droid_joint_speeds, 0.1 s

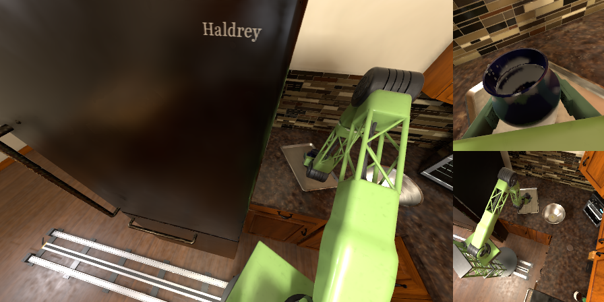R joints -12 59 125 0 -70 0, 884 183 73, 88 20 -42, 22 -98 0, 81. Torso joints 860. Base. Camera 3 243 865, 53 41 -74, 61 -79 0

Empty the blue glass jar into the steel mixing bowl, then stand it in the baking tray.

[0.00, 0.00, 0.00, 0.00, 0.00, 0.00, 0.31, 0.000, 0.000, 0.000, 0.00]
